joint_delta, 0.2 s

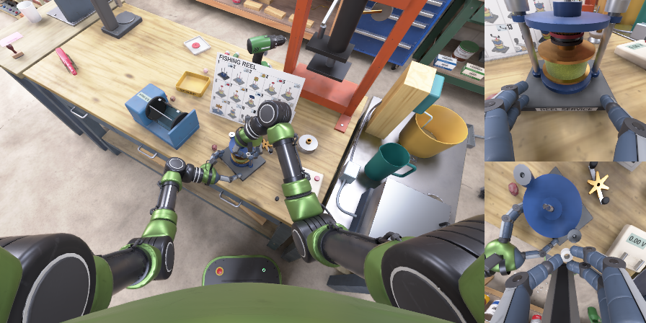R joints -16 11 101 40 -100 112, 502 -31 1068, 0 0 -100, 9 -100 0, 6, tips 0 -12 144, 12 15 146, -12 8 145. L joints 3 5 66 66 -89 -6, 532 42 934, 57 -69 -45, -79 -61 -7, 109, tips 0 63 146, 12 -63 147, -12 -63 147. Torso joints 816. Base. Camera 94 -2 1802, 46 -1 -89, -2 -100 0

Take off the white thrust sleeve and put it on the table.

R503416512502531432494t500504499i500492498m500500500 L496502489487509497501t500501500i500500500m500500500 T499 B500500500
